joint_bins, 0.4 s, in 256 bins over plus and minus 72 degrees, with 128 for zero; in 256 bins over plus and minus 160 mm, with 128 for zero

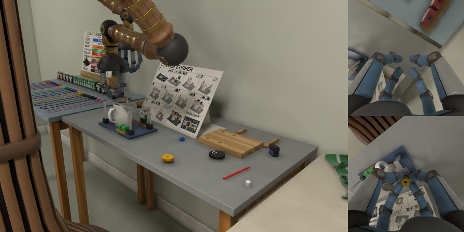R joints 20 43 -97 113 44 -102 77, 401 110 144, 0 0 -100, 97 25 0, 23, tips 0 -22 178, 21 2 178, 4 21 178, -23 -2 178. L joints 49 97 -125 104 88 -55 -53, 637 312 207, 0 1 -100, 28 96 1, 32, tips 0 26 179, 25 0 179, 0 -26 179, -25 0 178. Torso joints 524. Base. Camera -281 -1000 452, 66 68 -31, 72 -69 1

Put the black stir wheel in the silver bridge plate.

127 139 127 134 139 129 134 94 128 108 129 147 126 129 126 147 128 110 129 128 128 128 128 128 128 128 128 42 128 128 128 128 128 128 128 128 128 128 128 128 128 128 128 128
